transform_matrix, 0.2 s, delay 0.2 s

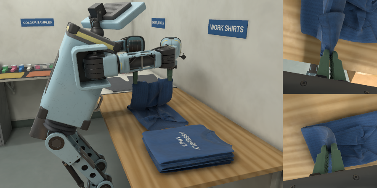R 537 49 213, 1 1 -100, 0 -100 -1, 8. L 317 49 212, -1 0 -100, -1 -100 0, 5. Base. Camera -69 -1312 588, 28 91 -30, 95 -30 -1
right matrix: 1.000 0.003 0.007 0.537 0.003 -1.000 0.011 0.049 0.007 -0.011 -1.000 0.213; gripper: 0.008
left matrix: 1.000 -0.014 -0.011 0.317 -0.014 -1.000 -0.005 0.049 -0.011 0.005 -1.000 0.212; gripper: 0.005
base: 0.000 0.000 0.000

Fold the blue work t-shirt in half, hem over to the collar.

right matrix: 1.000 0.003 0.007 0.537 0.003 -1.000 0.011 0.036 0.007 -0.011 -1.000 0.201; gripper: 0.007
left matrix: 1.000 -0.014 -0.011 0.317 -0.014 -1.000 -0.005 0.035 -0.011 0.005 -1.000 0.200; gripper: 0.006
